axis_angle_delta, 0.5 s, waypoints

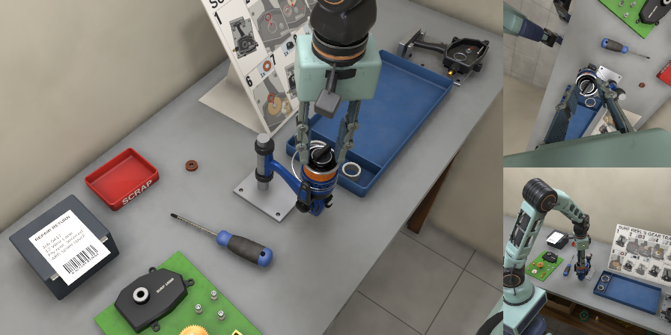R 398 -123 197, 0 0 -100, 70 72 0, 40. Base. Camera 138 285 746, 44 -44 -78, -72 -69 -2

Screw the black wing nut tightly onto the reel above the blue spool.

rotation: 0.41 -0.15 0.90 0.1; gripper: 0.0
base: 0.0 0.0 0.0
